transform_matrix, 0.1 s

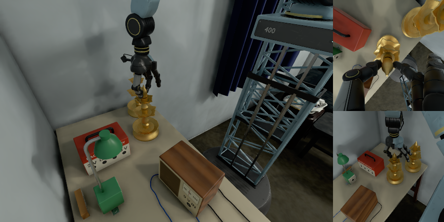R 521 -369 1025, 0 0 -100, -89 -45 0, 28, tips 0 -30 176, 30 108 170, 0 22 178, -30 95 176. Camera 862 206 1415, -51 -61 -61, -78 62 4
matrix: 0.454 -0.891 0.001 0.521 -0.891 -0.454 0.000 -0.369 0.001 -0.001 -1.000 1.025; gripper: 0.028; thumb: 0.000 -0.030 0.176; index: 0.030 0.108 0.170; middle: 0.000 0.022 0.178; ring: -0.030 0.095 0.176

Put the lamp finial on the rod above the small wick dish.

matrix: 0.786 -0.618 0.001 0.520 -0.618 -0.786 0.000 -0.370 0.001 -0.001 -1.000 1.024; thumb: 0.000 -0.029 0.176; middle: 0.000 0.023 0.178
